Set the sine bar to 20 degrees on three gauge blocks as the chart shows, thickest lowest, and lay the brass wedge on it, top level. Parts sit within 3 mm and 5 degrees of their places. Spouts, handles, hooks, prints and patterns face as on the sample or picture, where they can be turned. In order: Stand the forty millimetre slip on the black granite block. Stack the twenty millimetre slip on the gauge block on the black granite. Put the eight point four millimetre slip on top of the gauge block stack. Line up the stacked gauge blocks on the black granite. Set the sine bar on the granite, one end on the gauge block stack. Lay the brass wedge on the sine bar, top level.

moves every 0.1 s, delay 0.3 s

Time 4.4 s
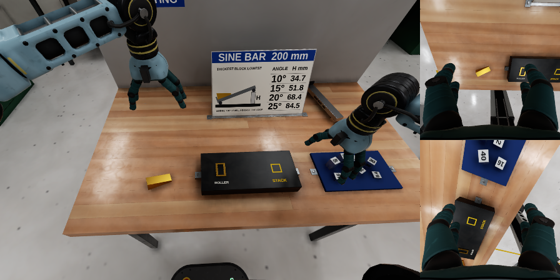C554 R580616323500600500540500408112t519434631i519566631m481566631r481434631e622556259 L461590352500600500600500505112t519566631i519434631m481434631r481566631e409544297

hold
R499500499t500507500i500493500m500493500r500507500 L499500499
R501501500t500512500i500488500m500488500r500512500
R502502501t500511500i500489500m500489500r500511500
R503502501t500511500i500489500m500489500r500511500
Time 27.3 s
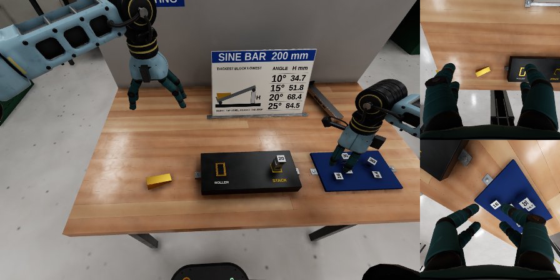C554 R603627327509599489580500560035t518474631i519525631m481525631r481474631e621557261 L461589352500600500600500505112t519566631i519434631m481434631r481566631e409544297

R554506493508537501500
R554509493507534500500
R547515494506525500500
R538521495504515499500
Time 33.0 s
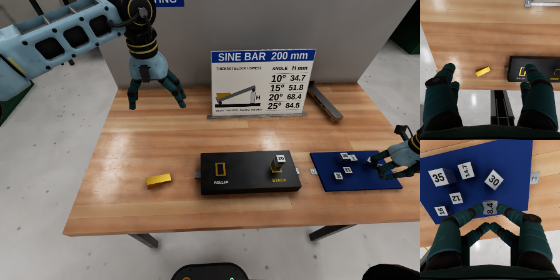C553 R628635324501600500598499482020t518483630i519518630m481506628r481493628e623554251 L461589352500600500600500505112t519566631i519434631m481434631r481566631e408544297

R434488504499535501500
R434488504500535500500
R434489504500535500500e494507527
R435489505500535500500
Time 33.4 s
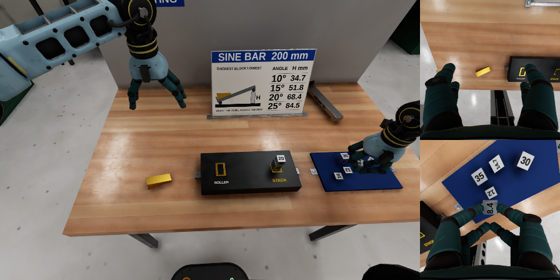C554 R606630326501600500583500445020t518483630i519518630m481506628r481493628e622556254 L461589352500600500600500505112t519566631i519434631m481434631r481566631e409544297

R435488505500535501500
R435488505500535501500
R435488505500534501500
R436489504500531500500
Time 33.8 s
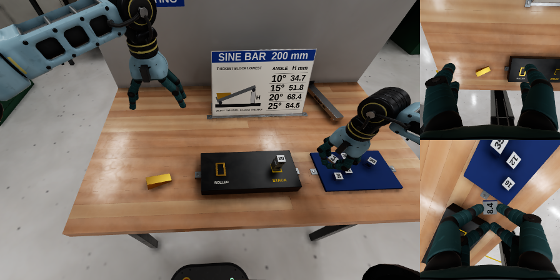C554 R579626328501600500548499412020t518483630i519518630m481506628r481493628e620558264 L461589352500600500600500505112t519566631i519434631m481434631r481566631e409544297

R442492503500524500500
R451496503500516500500
R467502502
R482506500
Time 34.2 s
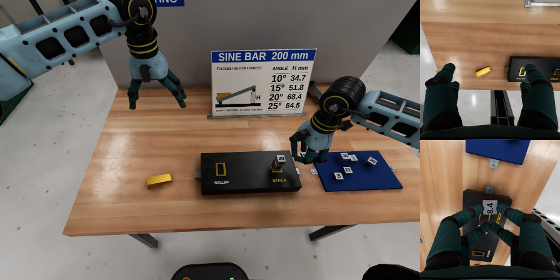C554 R559622330501600500515499401020t518483630i519518630m481506628r481493628e612562278 L461589352500600500600500505112t519566631i519434631m481434631r481566631e409543297

R493506499
hold
hold
hold
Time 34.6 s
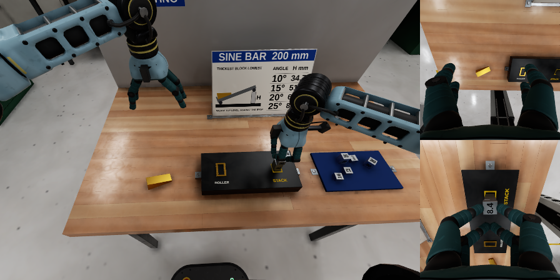C554 R548623331501600499505499400020t518483630i519518630m481506628r481493628e608565284 L461589352500600500600500505112t519566631i519434631m481434631r481566631e409543297

hold
hold
R500500499
hold
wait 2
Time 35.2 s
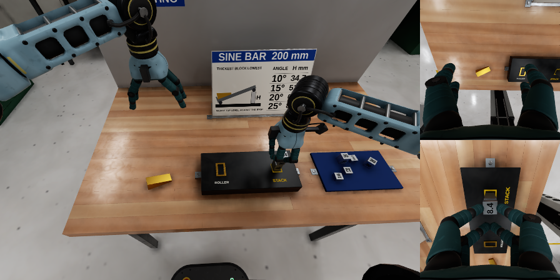C554 R548624331501600499505499400020t518483630i519518630m481506628r481493628e608565284 L461589352500600500600500505112t519566631i519434631m481434631r481566631e409543297

R499503498500501500500
R499506497
R499508497
R499507498
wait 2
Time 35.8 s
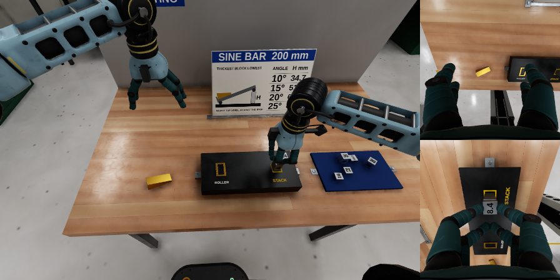C554 R548626330501600499504499400020t518483630i519518630m481506628r481493628e608566283 L461589352500600500600500505112t519566631i519434631m481434631r481566631e409543297

hold
Rt500502500i500496499m500498500r500502500
Rt500501500i500501500m500499500r500499500
Rt500498500i500502500m500502500r500498500
Rt500496500i500504500m500504500r500496500
Rt500489500i500511500m500517501r500484501
Rt500485501i500514501m500523502r500478502
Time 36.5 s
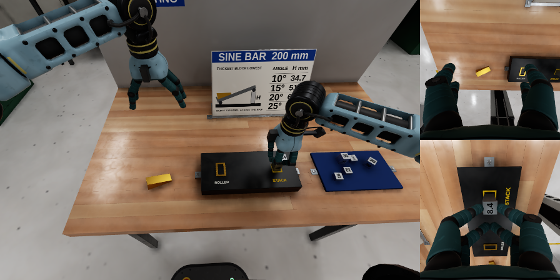C554 R548627331501600499504499400023t518481630i519520630m481507629r481492629e608566284 L461589352500600500600500505112t519566631i519434631m481434631r481566631e409544297

Rt500490501i500510501m500520502r500480502
Rt500495500i500505500
Rm500506500
Rm500503500r500497500
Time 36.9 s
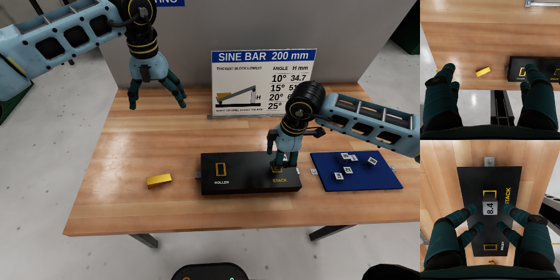C554 R548627331501600499504499400049t518468631i519532631m481528631r481472631e608566284 L461589352500600500600500505112t519566631i519434631m481434631r481566631e409543297

R500496499m500502500
R500490499
R504485499500499500500
R512481500500497500500
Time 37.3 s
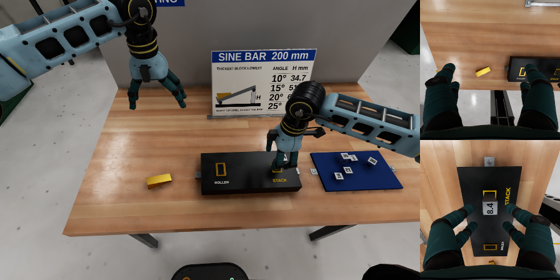C554 R548627331501600499504499400050t518467631i519533631m481532631r481468631e608566284 L461589352500600500600500505112t519566631i519434631m481434631r481566631e409543297

R522483501500490500500
R529489501500479500500
R534496502500469500500
R534501502500464500500
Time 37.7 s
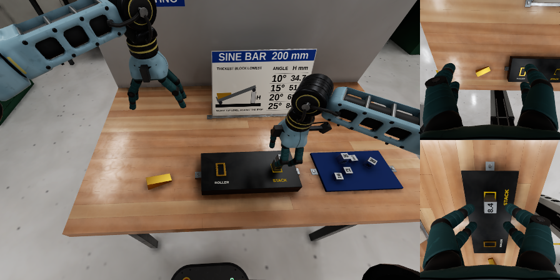C554 R552621331500600499509499400050t518467631i519533631m481533631r481467631e610563281 L461589352500600500600500505112t519566631i519434631m481434631r481566631e409543297

R534503502500462500500
R533503502501462500500
R533503502501462500500
R533503501501462500500
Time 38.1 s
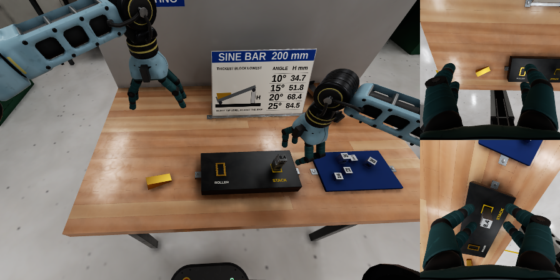C554 R564621332500600499548499412050t518467631i519533631m481533631r481467631e614561275 L461589352500600500600500505112t519566631i519434631m481434631r481566631e409544297

R533503501500461500500
R533503501500461499500
R533504502500462500500
R533504502500465500500
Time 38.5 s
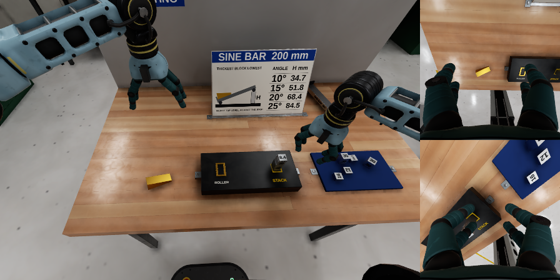C554 R576622333500600500583500444050t518467631i519533631m481533631r481467631e618560269 L461589352500600500600500505112t519566631i519434631m481434631r481566631e409544297

R529503502500472500500
R523502501501482499500
R515501500501491499500
R508500499
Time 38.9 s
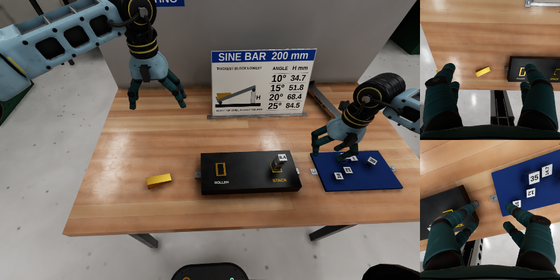C554 R588624334499600499599501484050t518467631i519533631m481533631r481467631e619559265 L461589352500600500600500505112t519566631i519434631m481434631r481566631e409544297

R502499499500499500500
hold
hold
hold
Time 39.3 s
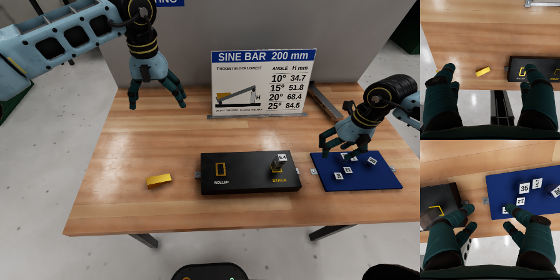C554 R592624335500600500600500492050t518467631i519533631m481533631r481467631e620558264 L461589352500600500600500505112t519566631i519434631m481434631r481566631e409544297

hold
hold
hold
R498499499
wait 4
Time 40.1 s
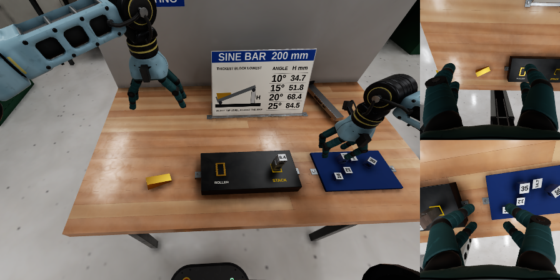C554 R592624335500600500600500492050t518467631i519533631m481533631r481467631e620558264 L461589352500600500600500505112t519566631i519434631m481434631r481566631e409544297

B503494506
B507483516
R501500500 B512471528
B517462537
B521454544
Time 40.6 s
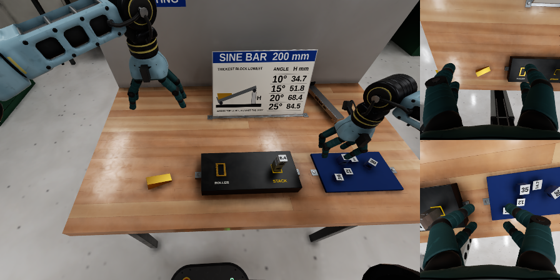C553 R593623335500600500600500492050t518467631i519533631m481533631r481467631e622558265 L462589353500600500600500505112t519566631i519434631m481434631r481566631e411544298

B523449549
B524447551
B524449550
B523452547
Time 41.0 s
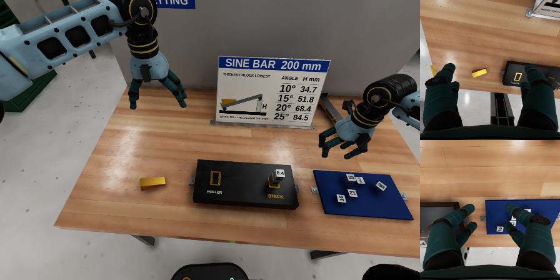C553 R592624335500600500600500492050t518467631i519533631m481533631r481467631e617558260 L461589352500600500600500505112t519566631i519434631m481434631r481566631e407544298

B519458541
B515466533
B510477523
B505488512
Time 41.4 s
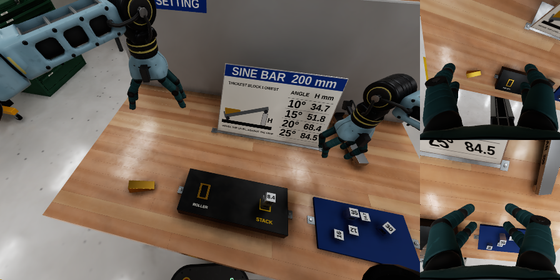C554 R592624335500600500600500492050t518467631i519533631m481533631r481467631e619558263 L461589352500600500600500505112t519566631i519434631m481434631r481566631e407544296

hold
hold
hold
hold
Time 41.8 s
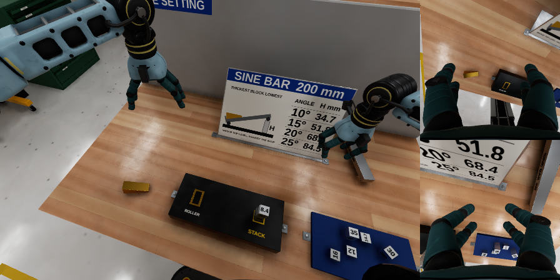C554 R591624334500600500600500492050t518467631i519533631m481533631r481467631e619558263 L460589352500600500600500505112t519566631i519434631m481434631r481566631e407543296

hold
hold
hold
hold
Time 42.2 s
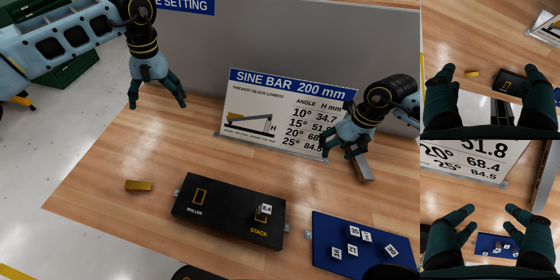C554 R592624335500600500600500492050t518467631i519533631m481533631r481467631e620558264 L461589352500600500600500505112t519566631i519434631m481434631r481566631e409544297

hold
hold
hold
L500500498t500499500i500501500m500501500r500499500
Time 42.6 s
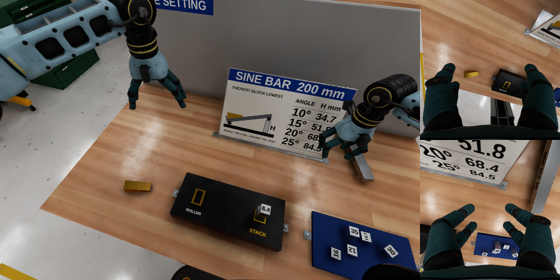C554 R592624335500600500600500492050t518467631i519533631m481533631r481467631e620558264 L461589352500600500600500505112t519566631i519434631m481434631r481566631e409544297

L503501494t500488500i500512500m500512500r500488500
L508503489r500488500
L518507481500501500500t500489500i500511500m500511500r500489500
L527511473500503500500t500489500i500511500m500511500r500489500
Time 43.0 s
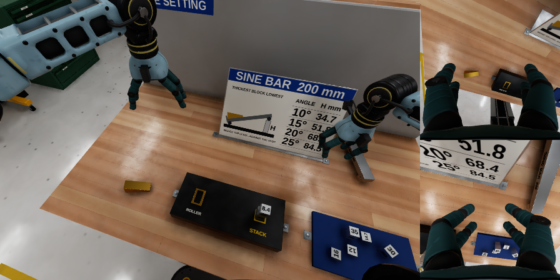C554 R592624335500600500600500492050t518467631i519533631m481533631r481467631e620558264 L462589352500600500600500505110t519563631i519437631m481437631r481563631e408544297

L535514466500504500500t500489500i500511500m500511500r500489500
L539516461500506500500t500489500i500511500m500511500r500489500
L541517459500507499500t500489500i500511500m500511500r500489500
L542517458500507499500t500489500i500511500m500511500r500489500
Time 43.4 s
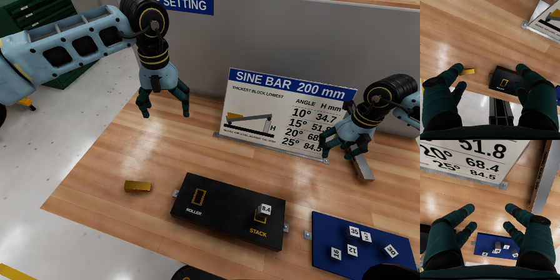C554 R592624335500600500600500492050t518467631i519533631m481533631r481467631e620558264 L473594342499600500600501502076t519545631i519453631m481453631r481547631e410545297

L542517458500507499500t500489500i500511500m500511500r500489500
L542517458499507499500t500489500i500512500m500512500r500488500
L542518458499507499500t500495500i500510500m500510500r500490500
L543518458499508500500t500496500i500505500m500505500r500495500
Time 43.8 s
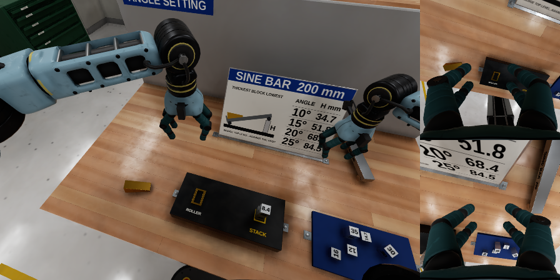C554 R592624335500600500600500492050t518467631i519533631m481533631r481467631e620558264 L486599329500600501600500494053t519533631i519464632m481464632r481536632e415547300

L543517458500508500500t500496499i500504499m500504499r500496499
L542517458500507499500t500498499
L542517458500507499500
L542517458500507499500t500501500
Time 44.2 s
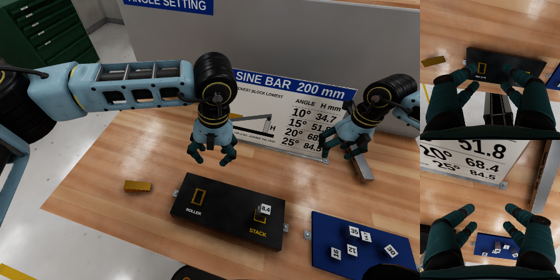C554 R592624335500600500600500492050t518467631i519533631m481533631r481467631e620558264 L502606315499600500599501485038t519526631i519472631m481472631r481528631e427550303

L542517458500507499500
L541517460500507499500
L537517463500505499500
L532518467500503499500
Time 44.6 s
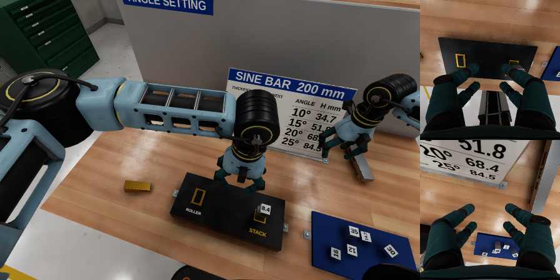C554 R592624335500600500600500492050t518467631i519533631m481533631r481467631e620558264 L520613298499600500597501475036t519526631i519474631m481474631r481526631e442553304

L522517477500502499500
L512515486
L504510494
hold
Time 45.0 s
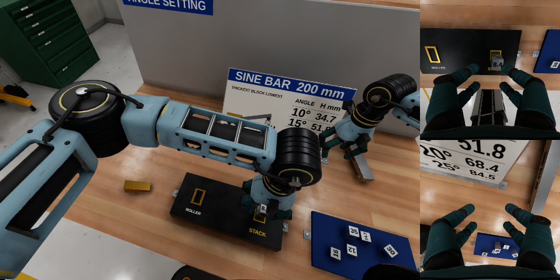C553 R592624335500600500600500492050t518467631i519533631m481533631r481467631e619558264 L530620288499600500596501471036t519526631i519474631m481474631r481526631e455556302

hold
hold
hold
hold
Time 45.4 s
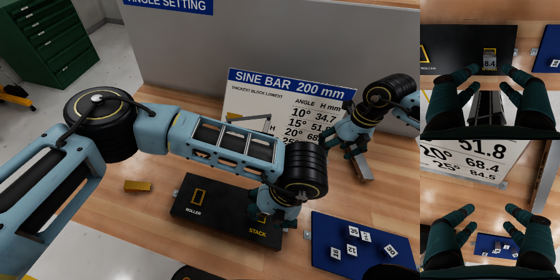C554 R592624335500600500600500492050t518467631i519533631m481533631r481467631e619558264 L531622287500600500596500471036t519526631i519474631m481474631r481526631e456558301

hold
L498499498
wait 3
L498504499
L498510500
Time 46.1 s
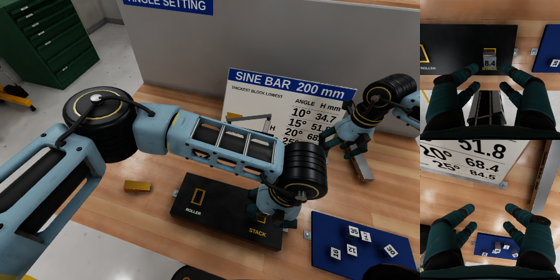C553 R592624335500600500600500492050t518467631i519533631m481533631r481467631e619558264 L531622287500600500596500471036t519526631i519474631m481474631r481526631e456558301

L498516500
L498520500
L498518499
L499513499
